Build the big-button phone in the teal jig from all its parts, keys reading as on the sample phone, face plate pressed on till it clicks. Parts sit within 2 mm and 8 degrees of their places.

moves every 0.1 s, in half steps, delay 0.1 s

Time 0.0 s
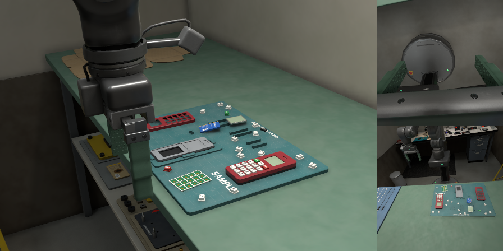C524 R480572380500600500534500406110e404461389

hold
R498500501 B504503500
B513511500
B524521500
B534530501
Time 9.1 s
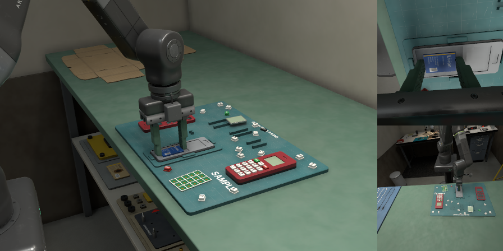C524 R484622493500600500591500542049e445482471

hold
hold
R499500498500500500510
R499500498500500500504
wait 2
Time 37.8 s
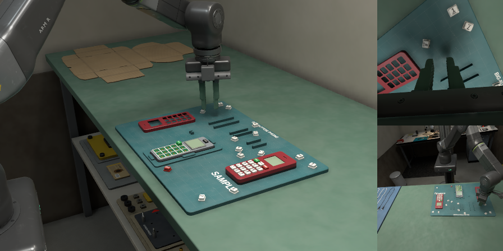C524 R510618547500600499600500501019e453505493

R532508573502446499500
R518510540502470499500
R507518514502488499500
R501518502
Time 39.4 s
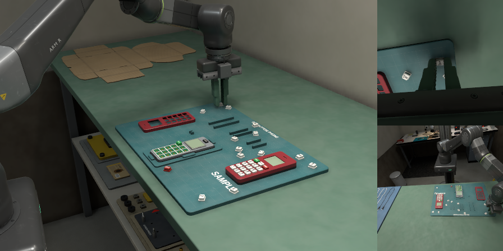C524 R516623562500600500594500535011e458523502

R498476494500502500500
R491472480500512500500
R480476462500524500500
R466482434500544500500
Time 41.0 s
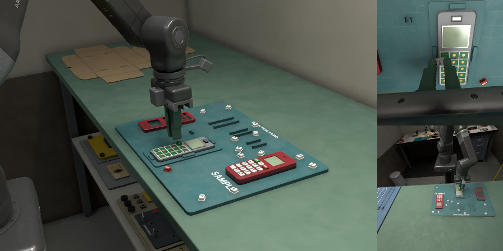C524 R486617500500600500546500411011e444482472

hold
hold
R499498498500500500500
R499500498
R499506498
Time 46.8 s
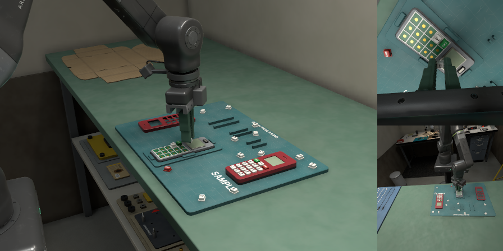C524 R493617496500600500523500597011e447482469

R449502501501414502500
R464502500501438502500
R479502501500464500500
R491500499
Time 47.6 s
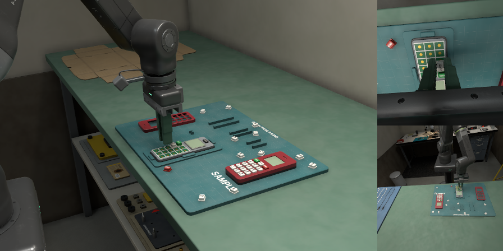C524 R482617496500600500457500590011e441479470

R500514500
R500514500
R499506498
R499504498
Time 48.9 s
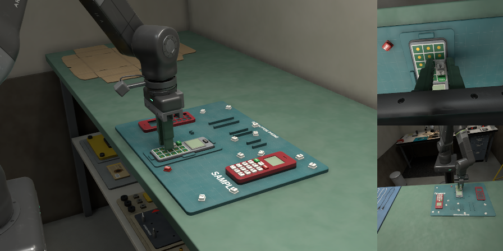C524 R482620497500600500457500590019e443481472

hold
R499490498
R500482500500502500500
R507484513500516500500
R518492527502534499500
R535498551500562500500
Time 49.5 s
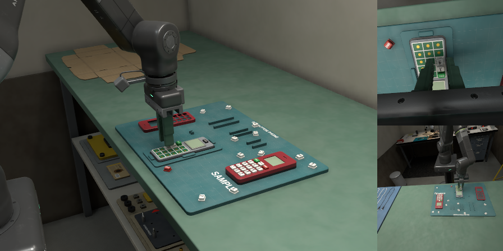C524 R482618498500600500461500592019e442480471

R548498570500586500500
R552498581500598500500
R554498581502600499500
R554500581502600499500
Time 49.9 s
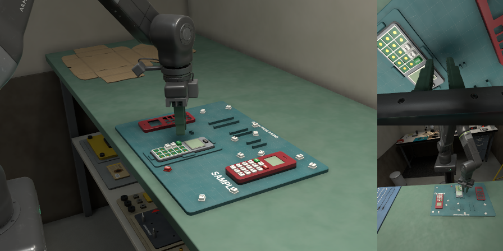C524 R492618512500600500517500599019e446486477

R554498581500600500500
R554498581500600500500
R553498579502598499500
R553498579502598499500
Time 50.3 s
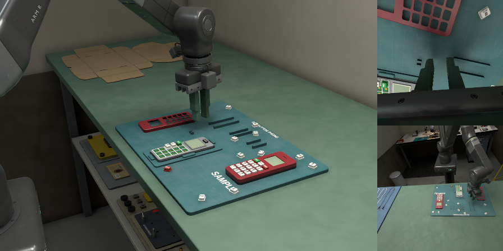C524 R504618529500600499579501561019e451496486

R554498581500600500500
R552502581500600500500
R551504578502596499500
R540506560501574497500
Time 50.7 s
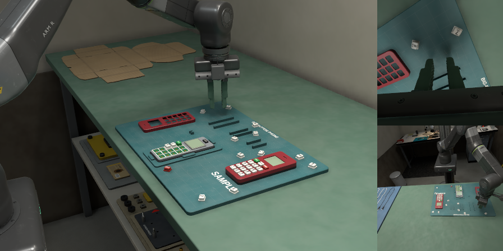C524 R515618547499600499600501493019e457510494

R526508537502548499500
R510514518502524499500
R503520503
R499514498
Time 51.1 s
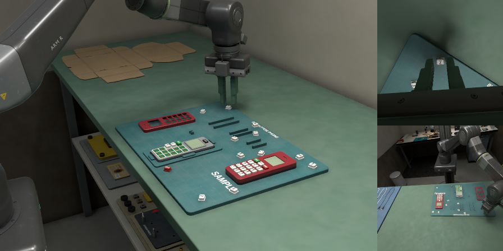C524 R521620557500600500589500455019e460521499

R499504498500500500500
hold
hold
R499498496500500500490
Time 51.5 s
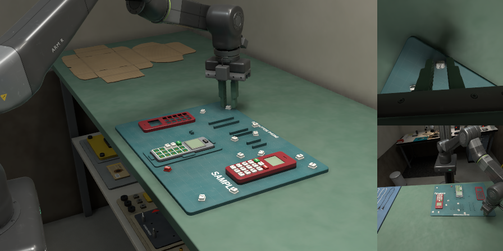C524 R522623557500600500589500454019e461523500

hold
hold
hold
R497496499
R497488499500500500497
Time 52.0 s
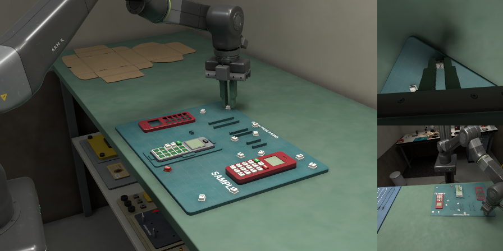C524 R522623557500600500589500454012e461523500

R497478497500498500507
R490474484502484499500
R478476468502466499500
R463480443500438500500
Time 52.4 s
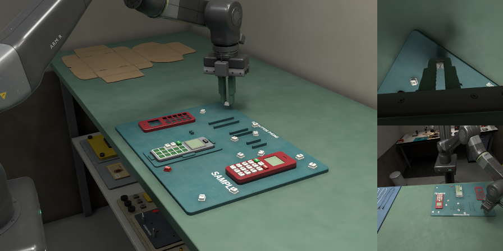C524 R520619555500600500592500462011e460519499

R448484425500414500500
R440490415500404500500
R439494411500402500500
R440498413498400501500
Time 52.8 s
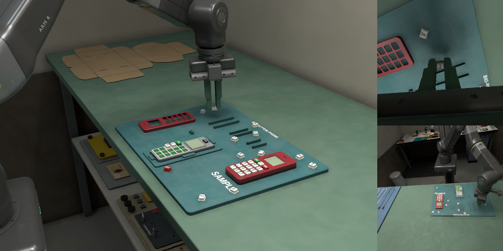C524 R509617539500600501597500522011e454504491

R440498413498400501500
R440498413500400500500
R441498413500402500500
R441498413500402500500
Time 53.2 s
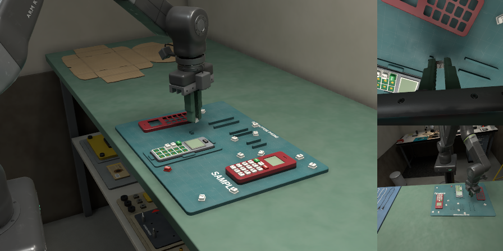C524 R497616521500600500557500582011e448491482

R440500413500400500500
R440500413500400500500
R443500416500404500500
R456502435500426500500
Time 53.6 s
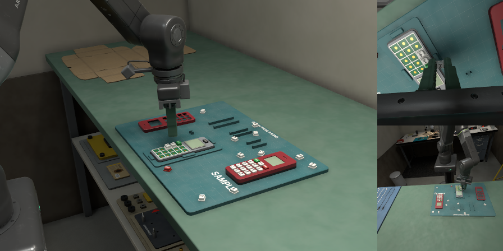C524 R484617503500600500488500599011e443482474

R470502458500452500500
R486502477498476501500
R495500491
hold
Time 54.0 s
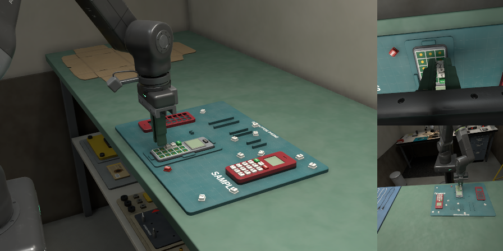C524 R479617495500600500458500591011e440478470

hold
R500506500
R500514500
R500514500
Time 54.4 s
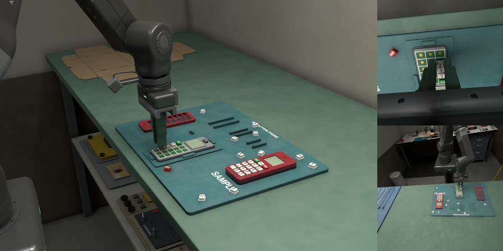C524 R479618495499600500458500591011e440479470

R499508498
R499504498
hold
R499500498
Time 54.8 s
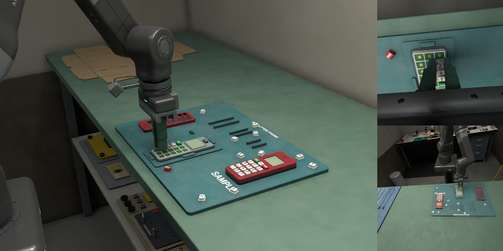C524 R479620495499600500458500591011e441480472

hold
hold
R499498498500498500510
R499498498500498500508
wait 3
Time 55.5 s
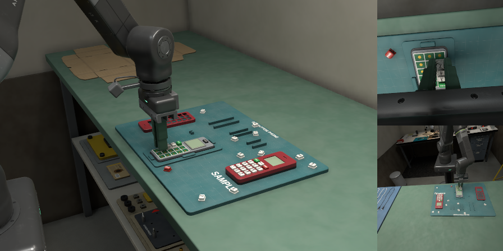C524 R479620495499600500458500591015e442480472

hold
R497494499
R497484499
R507482495502506499500
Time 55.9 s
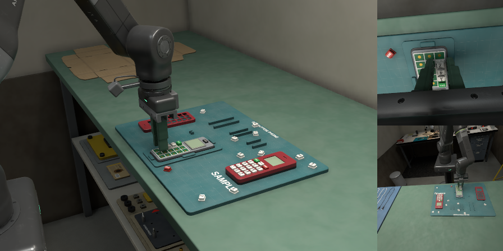C524 R479620495499600500458500591019e441480472

R525490493502514499500
R554496490500526500500
R584498485498540501500
R603498480500550500500
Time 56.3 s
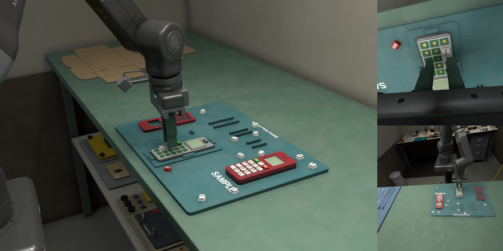C524 R487618494499600500471500596019e444480469

R609500478500552500500
R607498479499552498500
R608498481499552498500
R608498481499554498500
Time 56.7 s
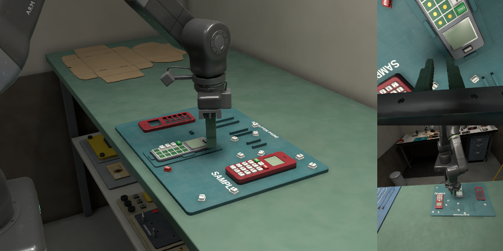C524 R510618490499600500509500600019e456485467

R608502481500554500500
R591504483500544500500
R566506487499532498500
R536512494499518498500
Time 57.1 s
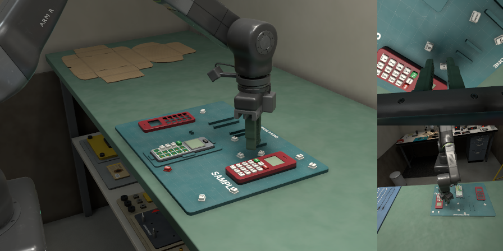C524 R531619486499600500543501590019e469494465

R514520497501508497500
R503520497
R497510499
hold
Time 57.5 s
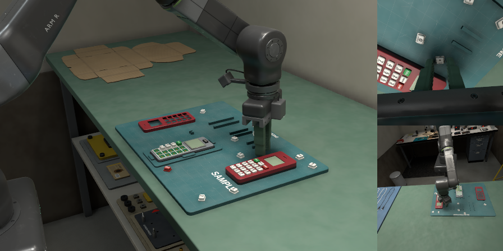C524 R535622486500600500549500587019e472497465

hold
hold
R499498498500500500490
hold
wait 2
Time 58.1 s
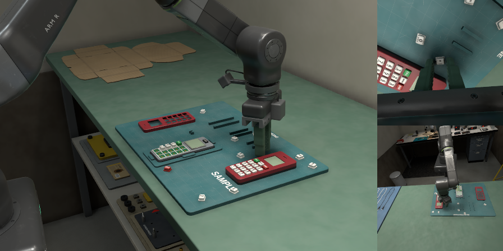C524 R534622486500600500549500587014e472498465

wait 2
R497490499500500500497
R497474499500500500507
R492468501500508500500
R477476502500524500500
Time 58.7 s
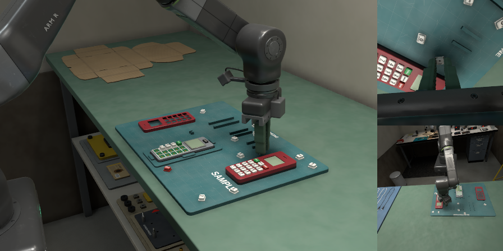C524 R534620486500600500549500587011e472496464

R451486507500550500500
R425492510500578500500
R408494511500596500500
R402496511500602500500
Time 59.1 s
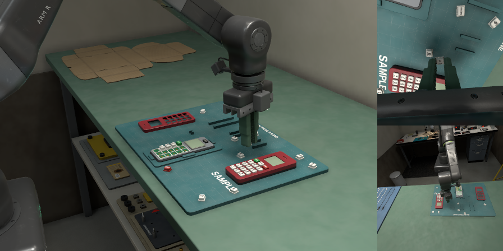C524 R525617487500600500576500565011e465491465

R402498511501604502500
R402500511501604502500
R404500511501604502500
R404498511500604500500
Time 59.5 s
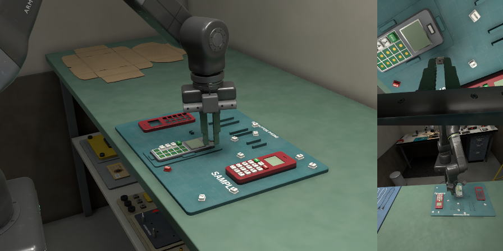C524 R504617490500600500600500495011e454484466

R404498511500604500500
R404500511500604500500
R417502510501590502500
R439502507501564502500
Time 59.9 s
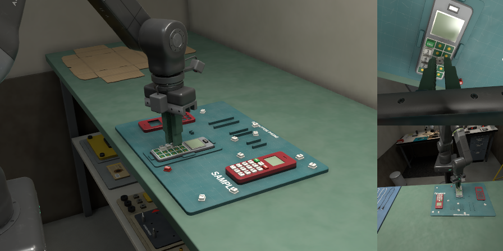C524 R484617493501600499569499428011e442479468

R467502503503538501500
R487500498
R497500499500504500500
hold
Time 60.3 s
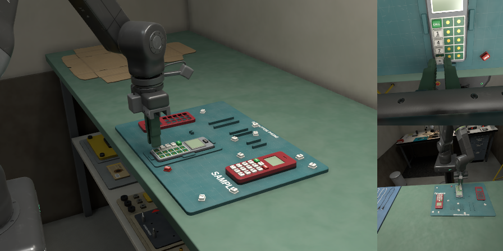C524 R475617494500600500542500409011e438477469

hold
R499498498
R499502496
R499510496
R499514496
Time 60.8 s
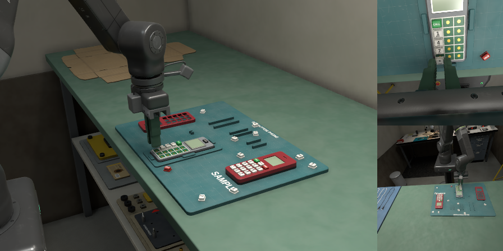C524 R475617494500600500542500409011e438478469

R497510499
R497504499
R499502498
R499502498
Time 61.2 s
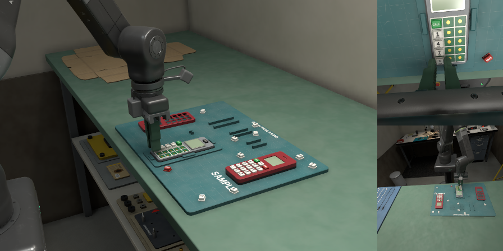C524 R475620494500600500542500409011e439479471

hold
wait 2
R499498498500500500510
R499498498500500500508
hold
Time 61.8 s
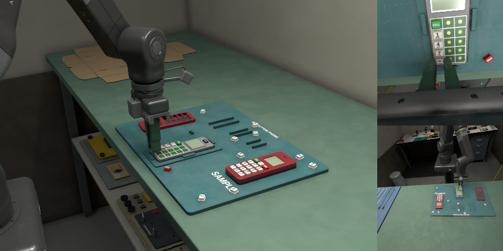C524 R475620494500600499542500409011e439479471

R499500498
hold
hold
R499492498
R499484498
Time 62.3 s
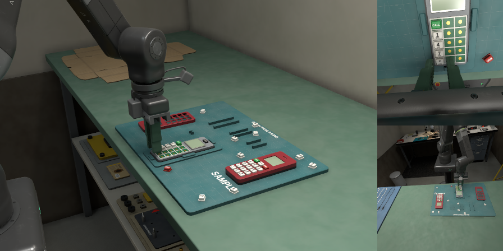C524 R475620494500600499542500409019e439479471

R507484478500480500500
R520492444500444500500
R532500417502416499500
R536508409500408500500
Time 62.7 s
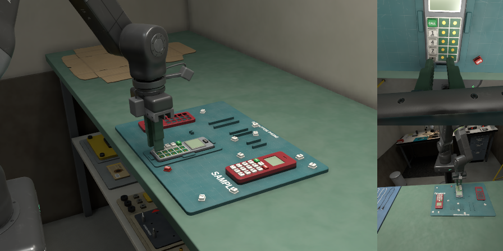C524 R477618489500600499558500419019e440477467

R528514429500428500500
R513522466500462500500
R501520491
hold
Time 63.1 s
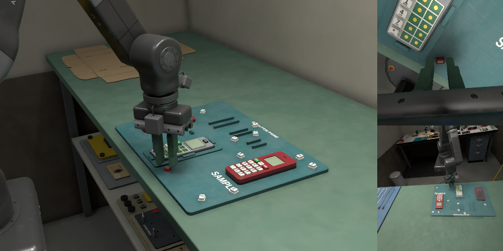C524 R483621475500600501590501456019e447478462

hold
hold
hold
R499500498500500500490
hold
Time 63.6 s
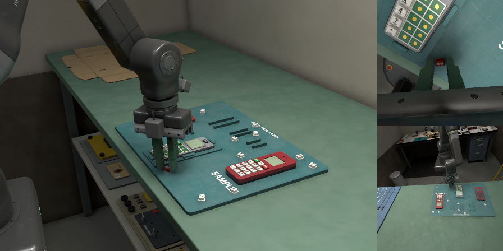C524 R483622475500600500590500457019e448479463

hold
hold
R498492501
R500478500500500500497
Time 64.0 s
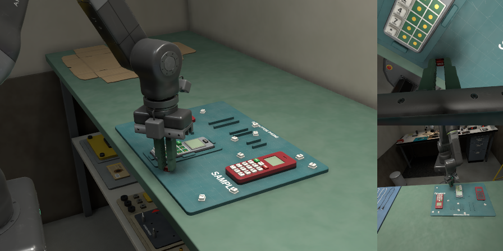C524 R483622475500600500590500457012e448479463

R500472500500492500500
R501476504500478500500
R504484511500454500500
R509488518500426500500
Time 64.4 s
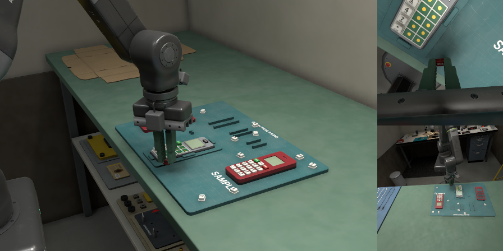C524 R483618475500600500593500464011e445476461

R512492521500408500500
R512496523500402500500
R512500523502402499500
R512500523502402499500
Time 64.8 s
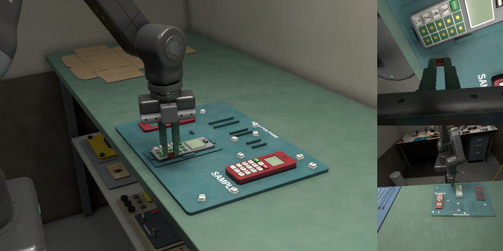C524 R486616480500600500597501525011e445477462

R510500522500402500500
R510498522499402498500
R512498523501402497500
R512498523502402499500
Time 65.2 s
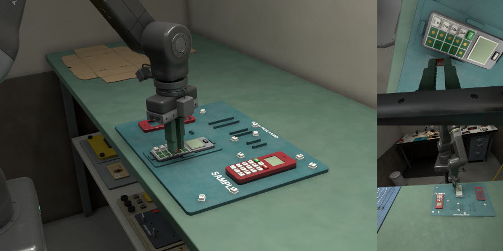C524 R488617485500600500556500583011e446478464

R512500521500402500500
R512500521500402500500
R509502520500414500500
R507502514500438500500
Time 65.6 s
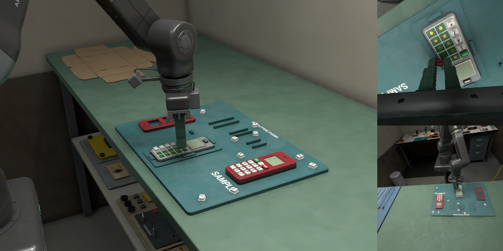C524 R491617490500600500487500599011e447480467

R503502508500464500500
hold
hold
hold
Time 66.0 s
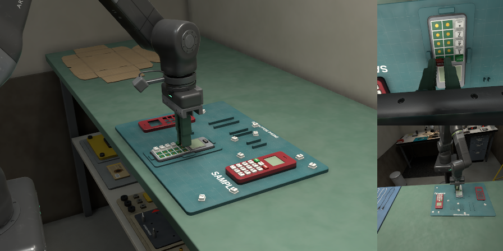C524 R492617493500600500458500591011e448481468

R499506498
R501512497
R501512497
R499506498
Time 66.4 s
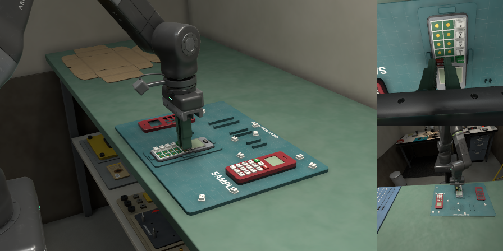C524 R493619492500600500458500591011e449482469

R497504499
hold
hold
R499500498
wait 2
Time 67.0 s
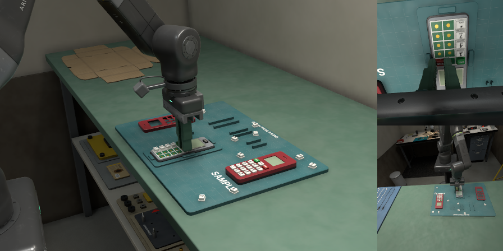C524 R492620492500600500458500591011e449483470

R499498498500500500508
hold
hold
hold
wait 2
